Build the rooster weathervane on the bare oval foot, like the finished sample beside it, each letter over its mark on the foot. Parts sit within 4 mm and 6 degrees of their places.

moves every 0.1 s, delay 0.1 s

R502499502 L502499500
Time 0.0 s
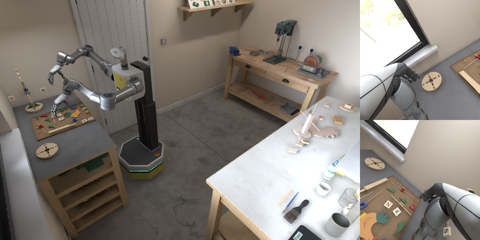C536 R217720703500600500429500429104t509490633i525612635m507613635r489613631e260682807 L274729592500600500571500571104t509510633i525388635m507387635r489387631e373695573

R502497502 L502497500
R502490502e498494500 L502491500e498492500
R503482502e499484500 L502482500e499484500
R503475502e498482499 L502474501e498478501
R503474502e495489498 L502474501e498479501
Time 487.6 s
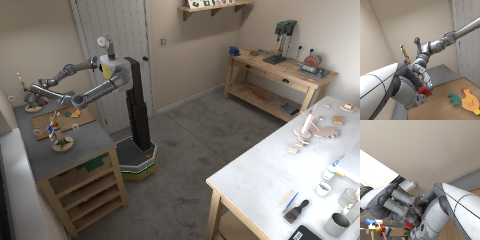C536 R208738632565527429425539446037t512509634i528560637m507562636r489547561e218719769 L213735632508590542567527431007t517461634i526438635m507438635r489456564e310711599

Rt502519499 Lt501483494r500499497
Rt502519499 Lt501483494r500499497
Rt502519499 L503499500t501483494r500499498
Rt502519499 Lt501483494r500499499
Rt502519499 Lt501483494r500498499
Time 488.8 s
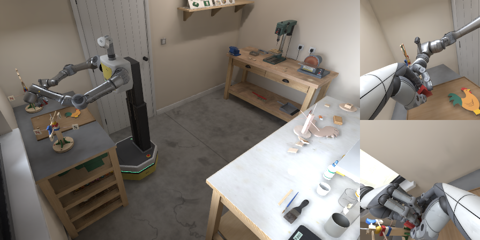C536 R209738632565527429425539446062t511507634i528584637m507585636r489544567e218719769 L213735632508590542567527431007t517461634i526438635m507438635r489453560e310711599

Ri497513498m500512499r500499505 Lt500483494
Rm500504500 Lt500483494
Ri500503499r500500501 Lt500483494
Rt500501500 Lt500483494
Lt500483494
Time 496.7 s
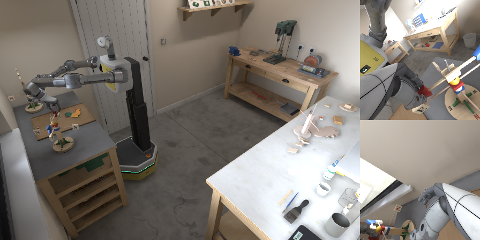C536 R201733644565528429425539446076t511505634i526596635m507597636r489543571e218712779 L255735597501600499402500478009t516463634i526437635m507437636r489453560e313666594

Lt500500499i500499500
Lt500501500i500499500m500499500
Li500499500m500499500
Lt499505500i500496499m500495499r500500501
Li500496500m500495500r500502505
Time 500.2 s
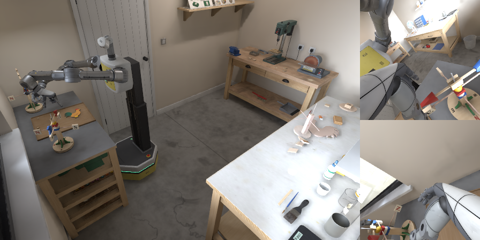C536 R201733644565528429425539446076t511505634i526596635m507597636r489543571e218712779 L255721597501600499402500478072t509510633i517390635m507454583r489457571e313656597

L513498508t501492501i499504500
L524496517
L536495526t501496500i500499499e523482486
L544494531e526479487
L548493534i500496498e527479488
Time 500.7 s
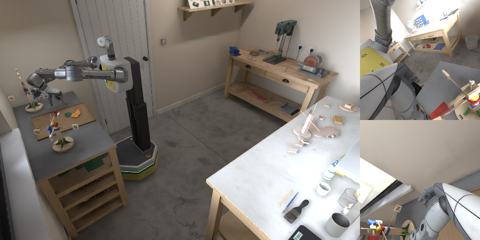C536 R201733644565527429425539446076t511505634i526596635m507597636r489543571e218712779 L270719608500600498402499478060t510502634i516399637m507453580r489457571e324648591

L549493535t500499500i500492498e526482489
L549493534t500493501i500498500m500500499r500500499e525483491
L551494532t500499500i500494498m501500500r500500501e526484492
L554495528501501500500t500501500i500500499m500501500r500500501e528485492
L555496521500502500500t500501500i500500499m500500501e529486492
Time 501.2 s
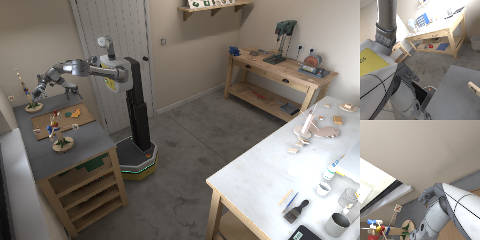C536 R201733644565527429425539446076t511505634i526596635m507597636r489543571e218712779 L293717624499600498402499479060t510500634i516394636m507453580r489457572e339637586

L549506506497506502500t500493501i500507502m500500498r500500498e527493490
L539519492495511504500t500501500i500502500m500499500r500500499e521502488
L519533483494514505500e507514488
L501541479493516506500m500500501r500500501e493521491
L490544480491517506500e483524494
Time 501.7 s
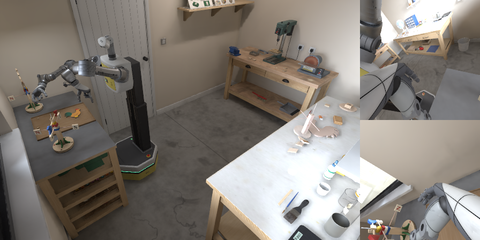C536 R202732644565528429425539446076t511505634i526596635m507597636r489543571e218712778 L307729619490599489401490499059t510500634i516397636m507453580r489457571e347640580

L487543481490518506500e480525496
L487542483489519506500e479527497
L486541483489520506500e478529499
L485541483489520506500
L484541483488520505500
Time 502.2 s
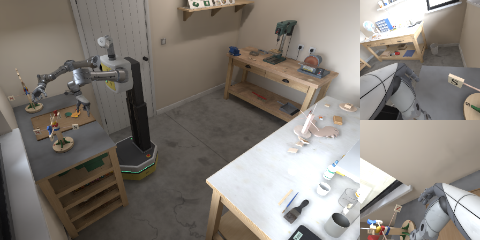C536 R201732644565528429425539446076t511505634i526596635m507597636r489543571e218712779 L298751609475594478408484535060t510501634i516397635m507453580r489457571e336654579

L484541482487519504500
L483541482487519504500
L483542482487518503500
L483543482487517503500
L482544481488515502500
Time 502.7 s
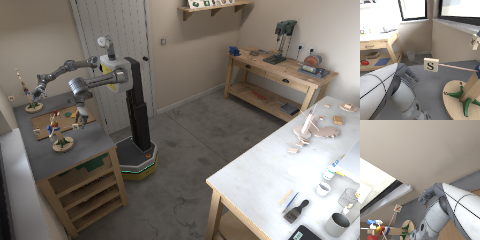C536 R201733644565528429425539446076t511505634i526596635m507597636r489543571e218712779 L289773600462587468425492566060t510501634i516397635m507453580r489457571e325673581

L482543481489513502500
L485537483492510502500
L488529486494507501500
L493516492
hold
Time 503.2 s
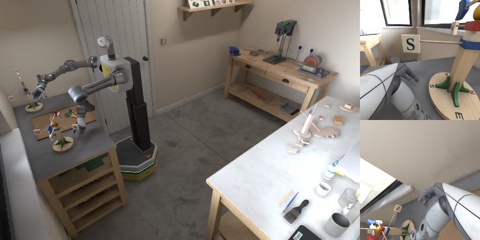C536 R201733644565528429425539446076t511505634i526596635m507597636r489543571e218712779 L281791592456582463436500577060t510501634i516397635m507453580r489457571e319687585

L501500500499501501500
L501499500
hold
hold
hold
L501499499
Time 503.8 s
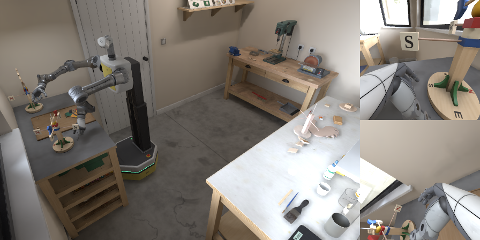C536 R201733644565528429425539446076t511505634i526596635m507597636r489543571e218712779 L280791592455582463437500578060t510501634i516397635m507453580r489457571e319687585

L500499499
hold
hold
hold
L497507496
L494515492
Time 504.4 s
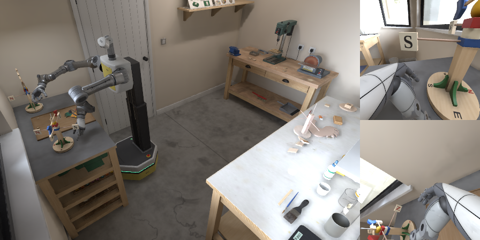C536 R201733644565528429425539446076t511505634i526596635m507597636r489543571e218712779 L279792591455581463437500577060t510501634i516397635m507453580r489457571e319688585

L493517491
L494514493
L496510495500499500500
L498506497
L497503496
